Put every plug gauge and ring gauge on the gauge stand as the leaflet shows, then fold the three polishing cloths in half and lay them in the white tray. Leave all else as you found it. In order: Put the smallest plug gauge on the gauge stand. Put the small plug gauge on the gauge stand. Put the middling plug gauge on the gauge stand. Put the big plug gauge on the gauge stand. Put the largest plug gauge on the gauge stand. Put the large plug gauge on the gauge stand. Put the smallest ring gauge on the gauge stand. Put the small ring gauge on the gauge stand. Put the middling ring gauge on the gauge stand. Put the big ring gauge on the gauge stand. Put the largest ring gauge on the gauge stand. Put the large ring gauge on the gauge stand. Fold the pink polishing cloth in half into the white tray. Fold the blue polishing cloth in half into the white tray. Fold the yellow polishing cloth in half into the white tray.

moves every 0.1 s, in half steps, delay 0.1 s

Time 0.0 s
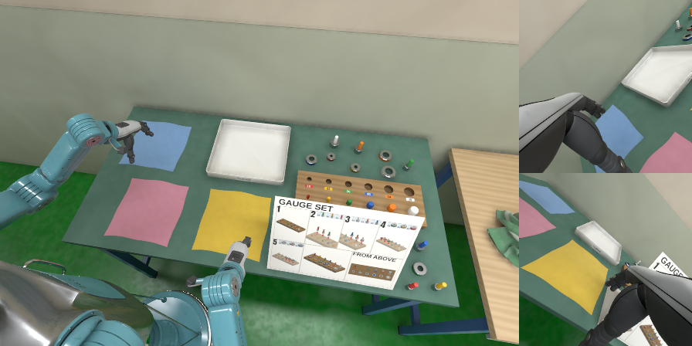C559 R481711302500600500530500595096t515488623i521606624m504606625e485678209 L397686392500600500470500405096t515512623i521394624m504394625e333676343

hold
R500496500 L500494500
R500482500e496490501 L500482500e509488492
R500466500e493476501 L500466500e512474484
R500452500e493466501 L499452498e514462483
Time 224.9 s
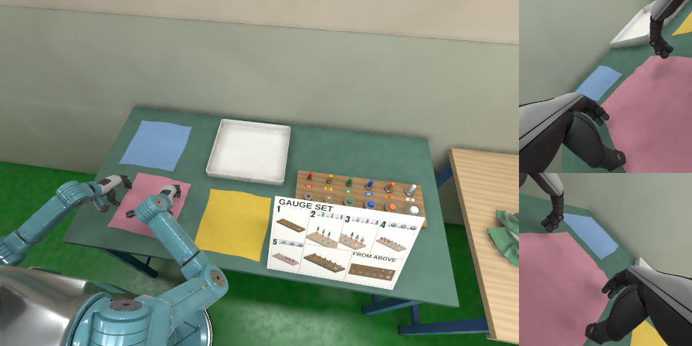C559 R414739362500600501511499599060t515509624i521584625m504585625e459709284 L364739373500600501471501404060t515491624i522415626m504415625e300709306

R495526489500510500500 L506526506500508500500
R496522490500506500500 L502522503
R498520494 L501518502
R500516500 L500516500
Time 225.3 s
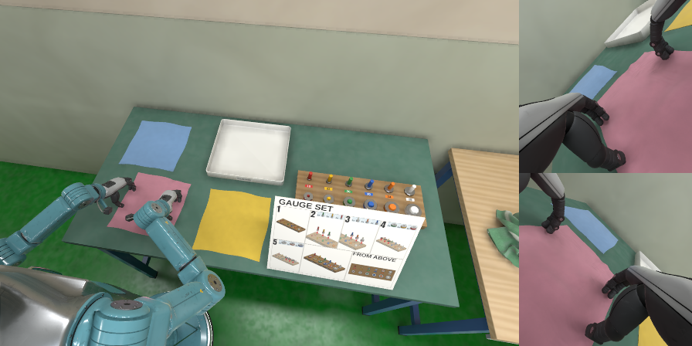C559 R413744360500600501516499599060t515509624i521584625m504585625e457710281 L365744374500600501467501406060t515491624i522415626m504415625e300709305

R501514502 L502512499
R500508500 L500510500
hold
hold
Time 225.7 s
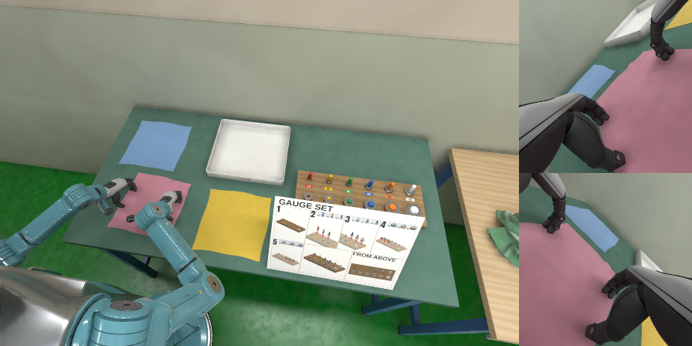C559 R413745360499600501516499599060t515509624i521584625m504584625e457711281 L365745374500600501467501406061t514491624i522415626m504416625e301709305

Lt501499500
Rt500501500 Lt501498500i500502500m500501500
Rt500507500i500496500m500498500 Lt501492500i499505500m500503500
Rt501514500i499491500m500496500 Lt502482499i499511499m500506500
Rt501518498i499489499m500494499 Lt502476497i499514498m500508499
Rt501521498i500490499m500493499 Lt502474496i500513498m500508499
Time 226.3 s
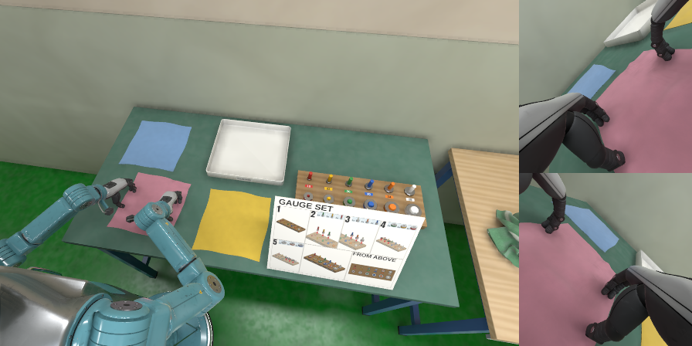C559 R413745360499600501516499599051t515513624i521576625m504582625e457711281 L365745373500600501467501406048t514486624i521425625m504421625e301710305

Ri500493499m500493500 Lt502481497m500507499
Rt501512499 Lt501490499i500503500m500505500
Rt501506499i500501500m500498500 Lt500502501i500498501m500502501
Rt500496501i500506501m500501501 Lt499511502i500492501m500497501
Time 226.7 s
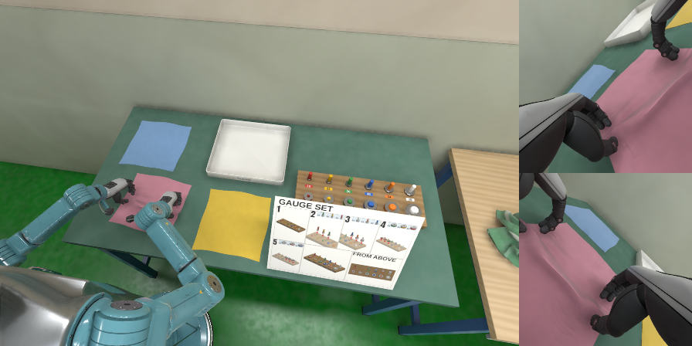C559 R413745360499600501516499599034t515524623i521570624m504576625e457711281 L365745374500600502467501406024t516469622i521433624m504426624e301710305

R503508501t500491501i500509501m500503501 Lt499516502i500489501m500495501
Rt500490501m500504501 Lt499516502i500489501m500494501
Rt500489501 Lt500516502i501491501m500494501
Rt500488501m500505501 Lt500516501m500495501
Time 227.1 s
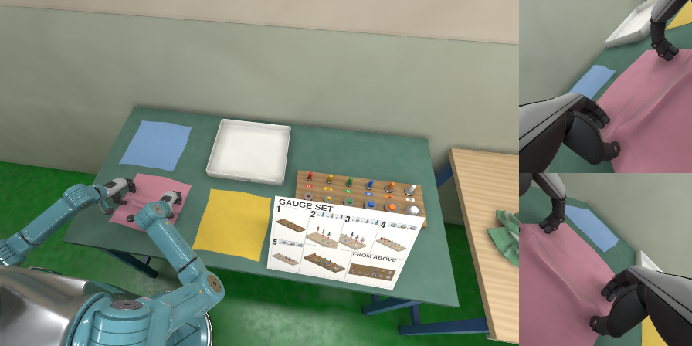C559 R413745361499600501516499599041t515521624i521579625m504577625e457711281 L365745374500600502467502406041t515478623i521420625m504422625e301710305

Rt500487501 Lt500516501i500498500m500496501
Rt500487501m500504501 Lt500516501i500501500
Rt500487500 Lt500514501i500502500
Rt499489500i500499500m500501500 Lt500506500i500503500m500501500
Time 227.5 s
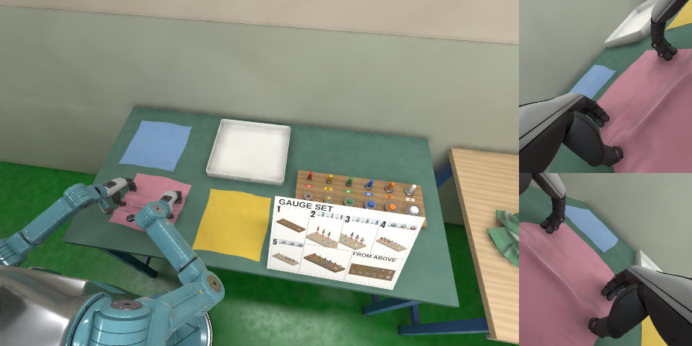C559 R413745361499600502516499599047t516517624i521579625m504579625e457711281 L365745374500600502467502406051t515486624i521419625m504420625e301710306

Rt499489500 Lt500497500
Rt500496500 Lt501487498i500506499m500504499
Rt500505500i500497500m500498500 Lt502479497i499511499m500507499
Rt500511499i500494499m500496499 Lt502478496i499511499m500508499
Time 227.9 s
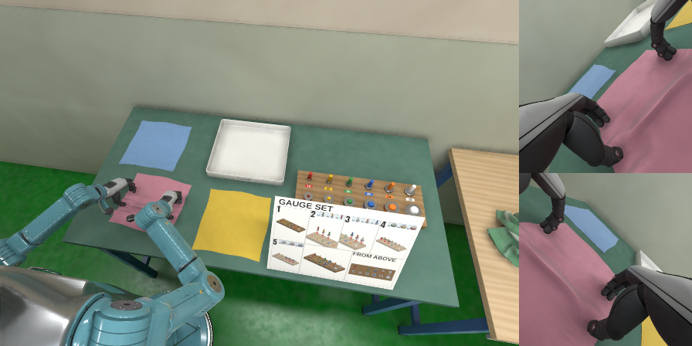C559 R413745361499600501516499599048t515515624i521577625m504580625e457711281 L365745374500600501467501406042t515481624i521426625m504422625e301710305

Rt501515498i500492499m500494499 Lt502484497i500507499m500507499
Rt501512498 Lt500496500m500506500
Rt501509499i500498500 Lt499503502i501500500m500505500
Rt500504500 Lt499505502i500498501
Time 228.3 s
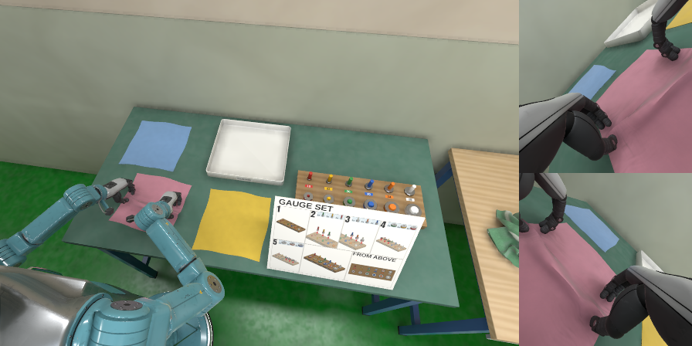C559 R413745360499600501516499599034t515523623i521570624m504575624e457711281 L365745374500600502467502406022t516467622i521432624m504426625e301710305

Rt500501501i500502501m500498501
Lt500504501
Rt500498501i500503501m500500501 Lt499508501i500497500m500501500
Rt500496500i500504500m500501500 Lt499513502i500494501m500498501
Rt500495500 Lt499513502i500493501m500497501
Rt500494500m500502500 Lt500514502i500494501m500496501
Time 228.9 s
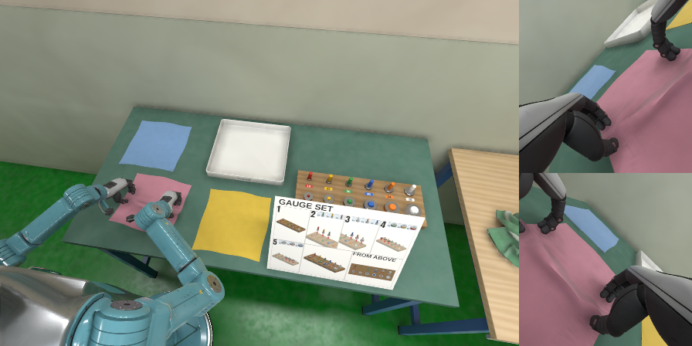C559 R413745360499600501516499599037t515522624i521574625m504574625e457711281 L365745374500600502467502406029t515472623i521428625m504427625e301710305

Rt499493501 L498508497t500514501i500495500
Rt499493501 Lt500515501i500496500m500496500
Rt499492501i501502500m500503501 Lt500514500i500497500
Rt499491501 Lt500513500i500499500m500497500
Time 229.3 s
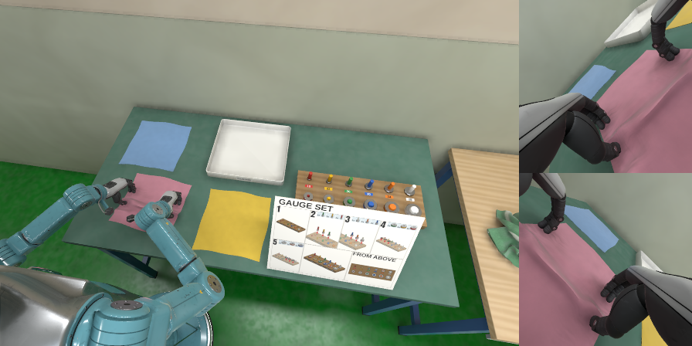C559 R413745361499600501516499599039t515521623i521575625m504575625e457711281 L365745374500600502467502406040t515479624i521423625m504424625e301710305

Ri500501500 Lt500512501i500501500
Rt500498501i500499500m500501501 Lt500502501m500499500
Rt500505500i499495500m500498500 Lt501489499i500507499m500503499
Rt500511498i500492499m500496499 Lt502477496i500514498m500507499
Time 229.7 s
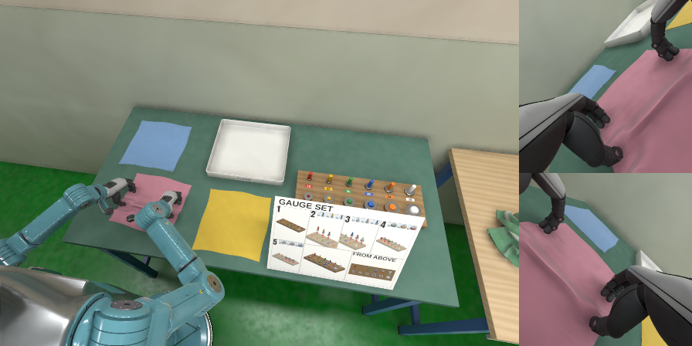C559 R413745361499600501516499599039t516521624i521576625m504575625e457711281 L365745374500600501467501406045t515483624i521423625m504423625e301710305

Rt501512498i500491499m500495499 Lt503467491i499520496m500511498
Rt501515497i500491499m500493499 Lt504467489i499518495m500511497
Rt501512498i500495499 Lt502483495i500512497m500509499
Rt500506499i500499500 Lt500500502i500503500
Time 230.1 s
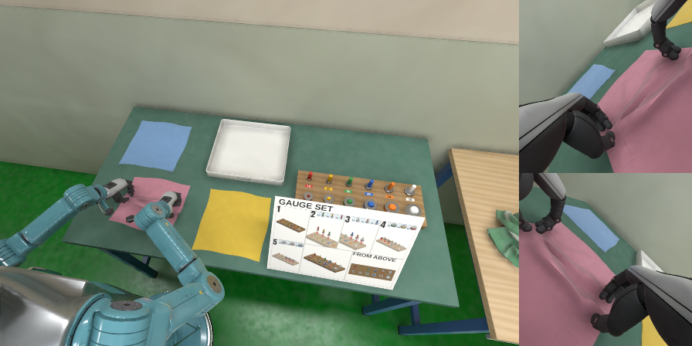C559 R413745360499600501516499599022t516531622i521565624m504571624e457711281 L365745374500600501467501406002t517454617i520440622m504434622e301710305

Rt500499501 Lt499506504i500500501m500501502
Rt499496502i500502501m500498501 Lt499507504m500502501
Rt499495502i500502501 Lt499507503i500499501m500501501
Rt499494502i500503501m500499501 Lt499508502i501497501m500499501
